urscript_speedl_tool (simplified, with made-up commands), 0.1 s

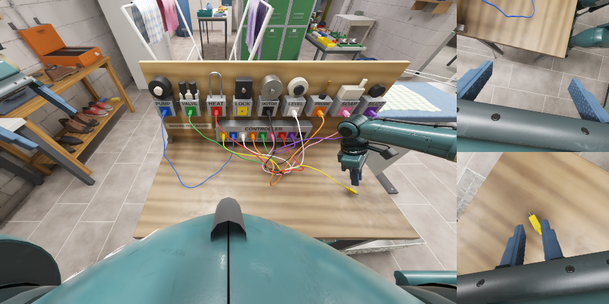R 458 474 285, 38 84 -38, -70 -1 -71, 23. L -402 219 273, 44 90 0, 0 0 -100, 110. Base. Head 0 49. Camera 544, 0 75 66, 100 0 0

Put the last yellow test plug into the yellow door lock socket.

right: speedl(in_tool([-0.013, 0.002, 0.026, -0.02, -0.07, 0.09]), a=5)
right: rq_move(202)
left: speedl(in_tool([0.000, 0.000, 0.000, 0.00, 0.00, 0.00]), a=5)
left: rq_move(0)
set_base([0.000, 0.000, 0.00])
set_head([0.00, 0.00])
